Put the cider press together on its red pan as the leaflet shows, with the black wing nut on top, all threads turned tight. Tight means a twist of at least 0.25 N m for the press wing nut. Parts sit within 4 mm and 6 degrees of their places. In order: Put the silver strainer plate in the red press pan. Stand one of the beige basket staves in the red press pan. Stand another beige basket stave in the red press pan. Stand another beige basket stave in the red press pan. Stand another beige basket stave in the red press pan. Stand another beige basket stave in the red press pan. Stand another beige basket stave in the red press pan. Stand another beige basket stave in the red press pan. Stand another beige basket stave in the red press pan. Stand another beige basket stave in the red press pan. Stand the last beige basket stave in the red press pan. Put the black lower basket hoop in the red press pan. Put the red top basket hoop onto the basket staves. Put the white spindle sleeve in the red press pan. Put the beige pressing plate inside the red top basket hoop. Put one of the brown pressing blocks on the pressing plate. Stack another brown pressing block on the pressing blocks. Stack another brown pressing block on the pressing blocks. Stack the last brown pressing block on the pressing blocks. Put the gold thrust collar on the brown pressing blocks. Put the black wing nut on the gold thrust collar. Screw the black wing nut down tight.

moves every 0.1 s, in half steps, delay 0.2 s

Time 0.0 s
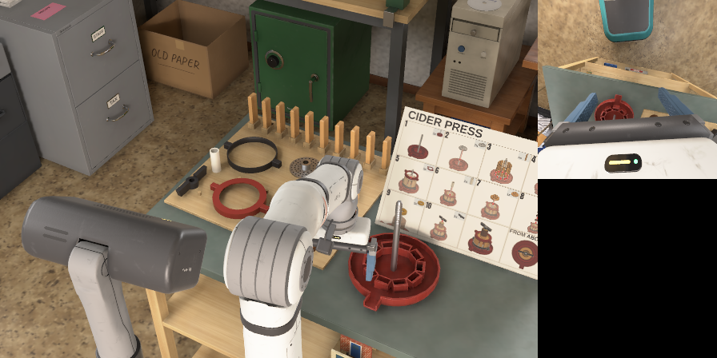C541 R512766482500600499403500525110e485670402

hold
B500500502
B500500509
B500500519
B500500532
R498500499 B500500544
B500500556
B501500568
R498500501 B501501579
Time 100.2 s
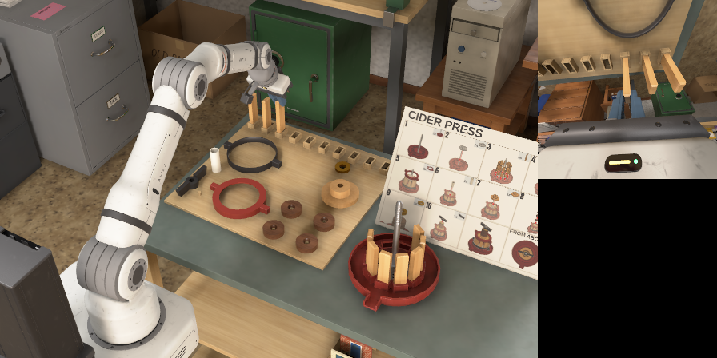C541 R490796672525589538417500556011e439712571

R550474415500530500500
R558480402500536500500
R561486397498538499500
R562490395498538499500
R562494395498538499500
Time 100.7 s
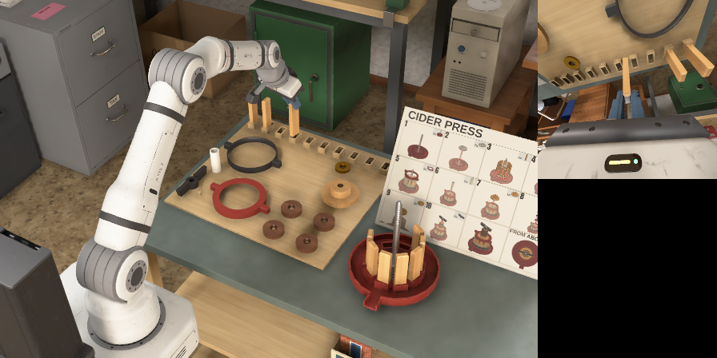C541 R502791652534589530434500575011e440701560

R559496397500538500500
R559496397500536500500
R560494395500536500500
R560494395498538499500
R560494395498538499500
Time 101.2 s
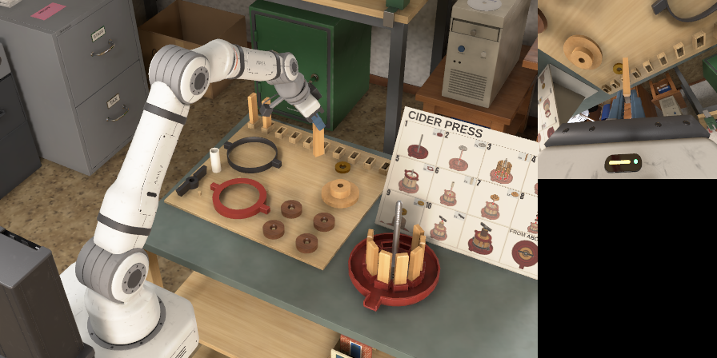C541 R517789626541589518461499592011e444694549

R560498395498538499500
R558496394500538500500
R558496396500538500500
R558494396500536500500
R558496396498536499500
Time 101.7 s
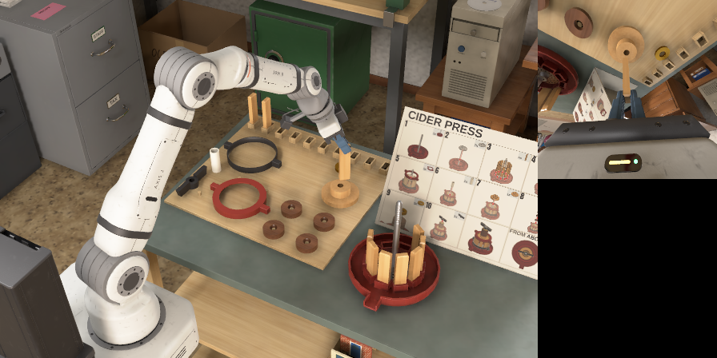C541 R533788597545589502496500600011e448691540

R558494394498538499500
R558496396500538500500
R558498396500538500500
R556500395500538500500
R556504395498538499500
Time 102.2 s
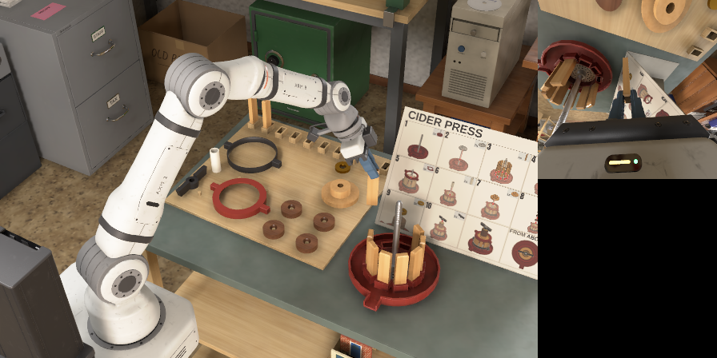C541 R546788573544589489525500597011e454691532

R553510403498534499500
R546520415500530500500
R532524441500522500500
R518524468
R505518489
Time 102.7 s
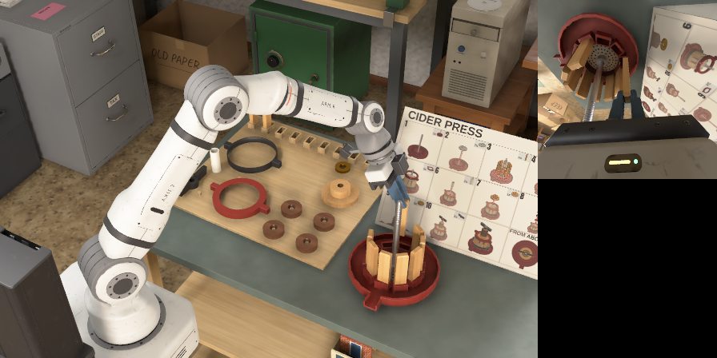C541 R558791551538589477551500586011e463695526

hold
hold
hold
hold
R500506500
R500514500498500499500
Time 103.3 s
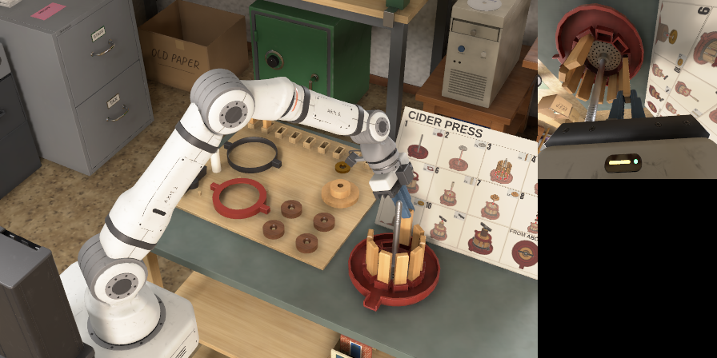C541 R559793549538589477552500586011e464695526

R501520498
R500520500
R500522500
R498526499
R500524500
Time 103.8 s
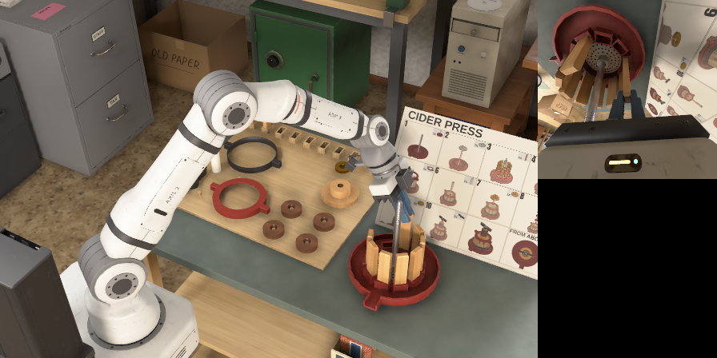C541 R559799549539589476552501586011e466697527

R500516500
R500508500
hold
hold
R500500500500500500512
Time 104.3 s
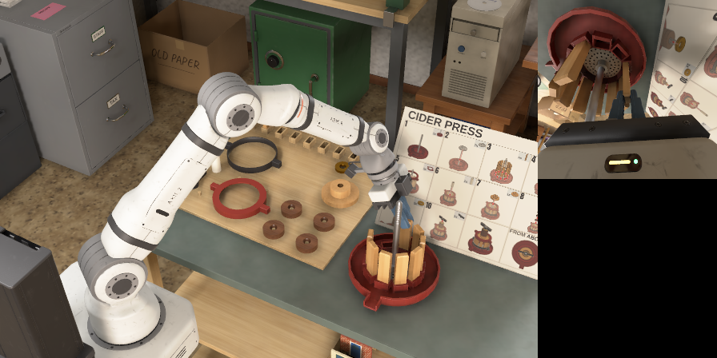C541 R559801549539589476552501586011e467699528

hold
hold
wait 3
R501492498
R501476498
R496462505
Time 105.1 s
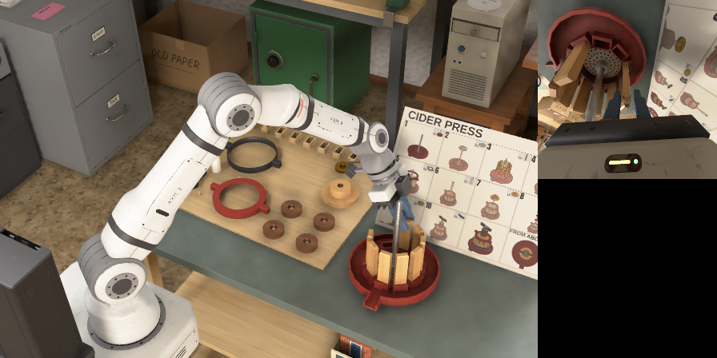C541 R559801549539589476552501586023e467698528

R489456516500496500500
R477460537500488500500
R462468564500478500500
R450478585500470500500
R443486596500468500500
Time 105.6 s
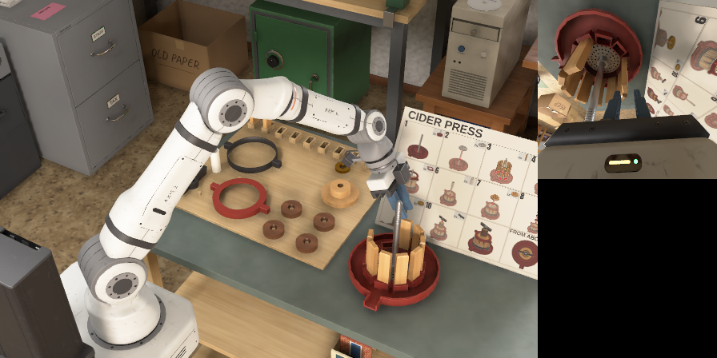C541 R555792556541589479545501589023e461694528

R440490599500466500500
R439494601502466501500
R441498602502466501500
R441498602500466500500
R439498601500466500500
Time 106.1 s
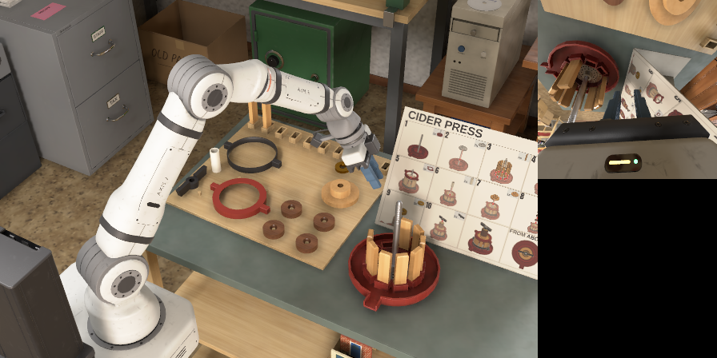C541 R540790581545589492517500598023e452691535

R437498600499466502500
R439498601501466502500
R439498601502466501500
R439498601502466501500
R437498600500466500500
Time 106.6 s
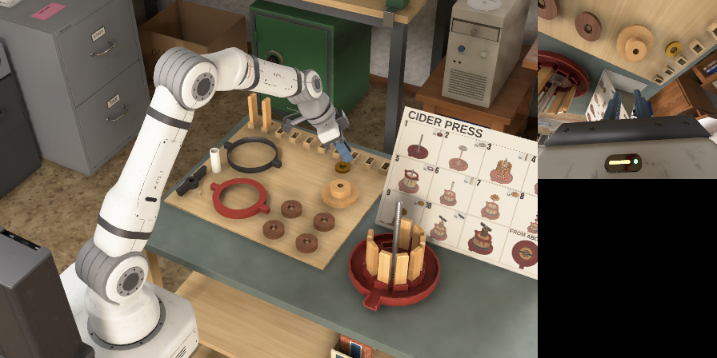C541 R526789604545589504491501600023e445691543

R439500601500466500500
R439500601500464500500
R437498600502464501500
R437496600502466501500
R437498600502466501500
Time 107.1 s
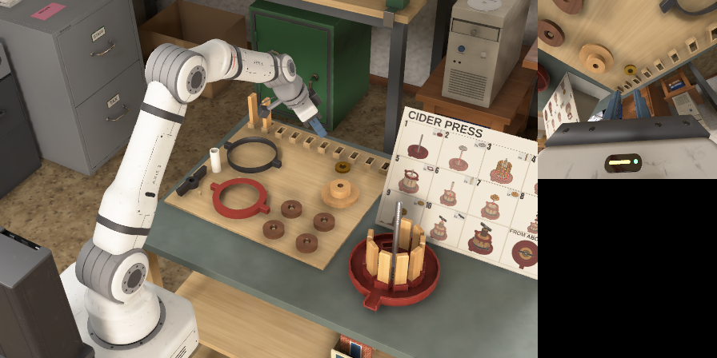C541 R509789632542589518458501591023e440695552

R437498600500466500500
R437500600500466500500
R435500600500466500500
R435504600502466501500
R435506600502466501500
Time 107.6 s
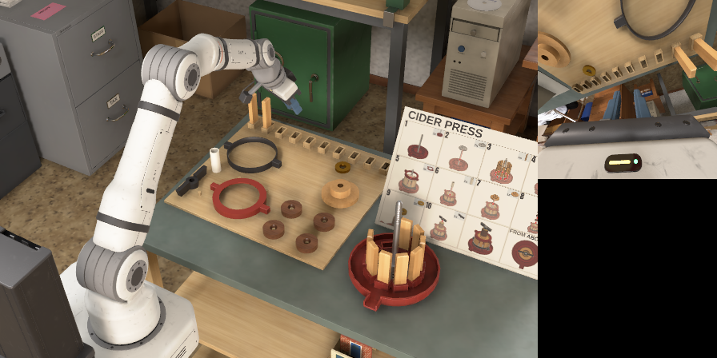C541 R495789655535589528436501577023e436702562

R442514591502468501500
R450522579500472500500
R465526556500480500500
R481524530
R493516508502496501500
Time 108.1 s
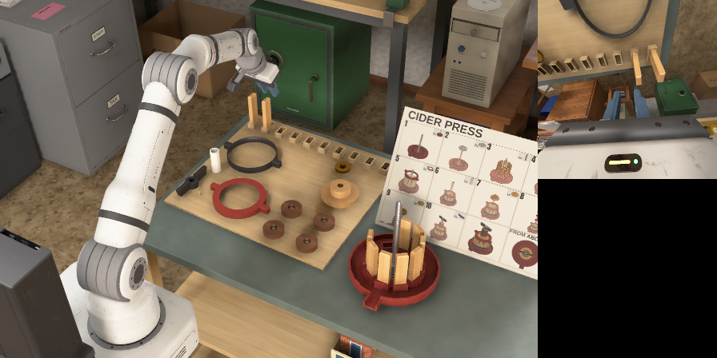C541 R480793679526589537417501556023e434713574

R498506501
R500502500
hold
hold
hold
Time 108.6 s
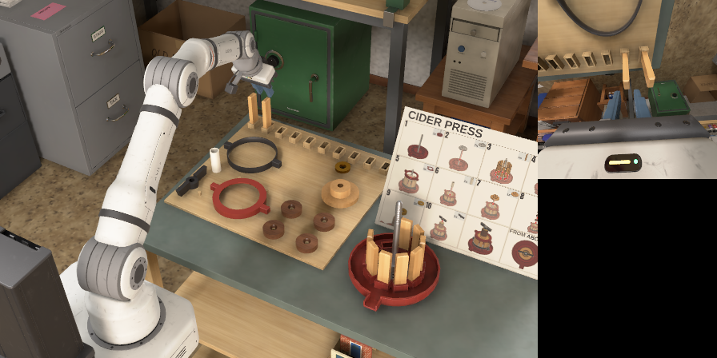C541 R479795680525589538416500555023e434715575

R500508500
R500520500
R500532500
R500536500
R500530500
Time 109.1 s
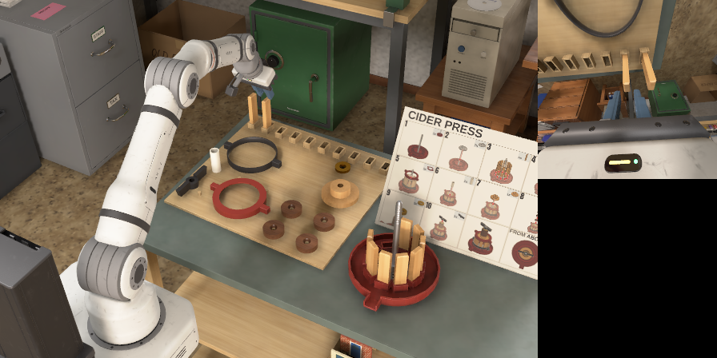C541 R479800680525589538416500555023e434716575

R500518500
R500508500
hold
hold
hold
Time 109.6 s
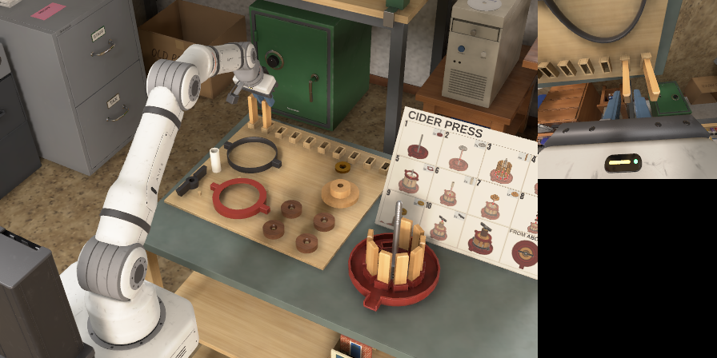C541 R479803680525589538416500555023e435718577

R501498498500500500477
hold
hold
hold
hold
hold
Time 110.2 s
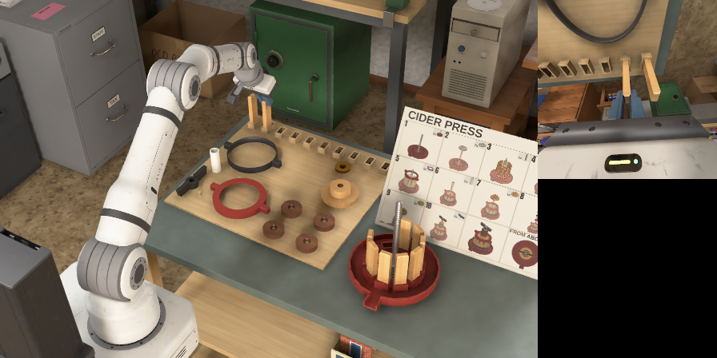C541 R479803680525589538416500555011e435718576

R498498499
R498484499
R500468500
R504456493
R510456480500502500500
R522460452
R534468427500504500500
